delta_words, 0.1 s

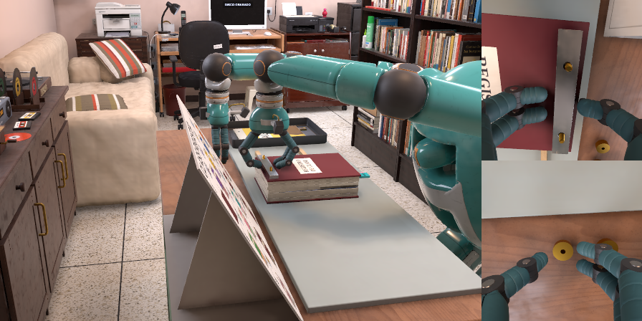R -60 450 1281, 0 100 1, 18 1 -98, 32, tips 0 -25 145, 12 25 146, -12 24 146. L 64 419 1105, 0 100 -1, -98 0 -18, 30, tips 0 24 129, 12 -23 131, -12 -23 131. Base. Camera 488, 0 34 94, 100 0 0

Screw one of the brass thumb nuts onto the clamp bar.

R down 16 away 1 close 3t500500500i500499500m500499500 L right 0t500500500i500499500m500501500
